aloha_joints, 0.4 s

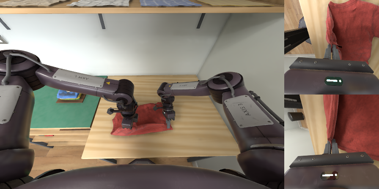R joints 86 16 -129 70 -77 35 41, 390 -184 830, -58 -8 -81, 80 10 -58, 3. L joints 101 25 -112 119 -70 3 85, 352 66 944, -5 0 -100, 99 -13 -5, 5. Torso joints 781. Base. Head 0 50. Camera 134 0 1487, 64 0 -77, 0 -100 0
[1.766, 0.433, -1.962, 2.076, -1.215, 0.058, 1.476, 0.04, 1.493, 0.288, -2.255, 1.223, -1.336, 0.603, 0.711, 0.03, 0.781, 0.000, 0.000, 0.000, -0.001, 0.871]

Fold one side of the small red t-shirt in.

[1.758, 0.414, -1.950, 2.175, -1.226, -0.025, 1.591, 0.06, 1.492, 0.286, -2.256, 1.221, -1.337, 0.604, 0.709, 0.01, 0.781, 0.000, 0.000, 0.000, -0.001, 0.871]
